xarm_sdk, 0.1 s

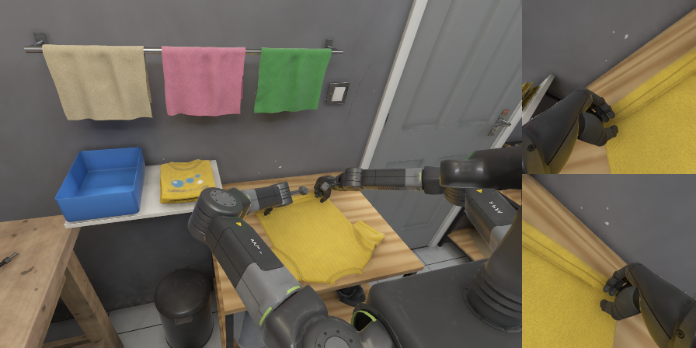R 681 -123 18, 12 2 -99, 98 14 12, 14, tips 15 32 124, 21 61 125, 4 62 125, -13 62 122, -28 64 109. L 651 127 19, 12 2 -99, -98 -13 -12, 14, tips 15 -32 124, 21 -61 125, 4 -62 125, -13 -62 122, -28 -64 110. Base. Camera -74 375 731, 78 -24 -58, -25 -97 6
right.set_servo_cartesian([680.9, -122.9, 17.8, 173.0, -0.2, 97.9])
right.set_gripper_position(124)
right.move_thumb(14.9, 32.5, 124.2)
right.move_index(20.8, 61.3, 124.8)
right.move_middle(4.2, 61.6, 125.1)
right.move_ring(-12.5, 61.6, 121.8)
right.move_little(-28.0, 64.0, 109.4)
left.set_servo_cartesian([651.3, 127.3, 18.9, -172.9, 0.2, -82.6])
left.set_gripper_position(124)
left.move_thumb(15.3, -32.5, 124.2)
left.move_index(21.0, -61.4, 125.1)
left.move_middle(3.7, -61.7, 125.5)
left.move_ring(-12.7, -62.1, 122.0)
left.move_little(-28.1, -64.5, 109.5)
base.move(0.0, 0.0, 0.0)

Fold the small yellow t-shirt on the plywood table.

right.set_servo_cartesian([680.8, -123.0, 15.8, 173.0, -0.2, 97.9])
right.move_thumb(15.0, 32.2, 124.3)
right.move_index(20.8, 61.5, 124.8)
right.move_middle(4.2, 61.8, 125.2)
right.move_ring(-12.5, 61.5, 121.8)
right.move_little(-27.9, 63.8, 109.4)
left.set_servo_cartesian([652.4, 127.2, 17.5, -172.9, 0.2, -82.6])
left.set_gripper_position(128)
left.move_thumb(15.4, -32.2, 124.2)
left.move_index(21.0, -60.8, 125.3)
left.move_middle(3.7, -61.9, 125.6)
left.move_ring(-12.7, -62.0, 122.0)
left.move_little(-28.0, -64.4, 109.5)
base.move(0.1, -0.1, 0.0)
